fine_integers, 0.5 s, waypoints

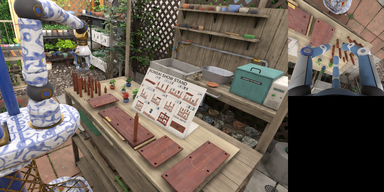R 350 181 264, 1 -2 -100, -1 100 -2, 36, tips 0 -26 146, 23 13 147, -23 13 146. Base. Camera -54 -847 640, 60 66 -46, 77 -64 8
34995,18103,26383,-89,31358,-261,3640,0,-2597,14641,2274,1303,14652,-2301,1300,14649,0,0,0

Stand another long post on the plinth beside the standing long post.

34461,27895,21013,-107,31366,-62,3656,0,-2562,14618,2287,1301,14647,-2260,1293,14644,2,-9,-3
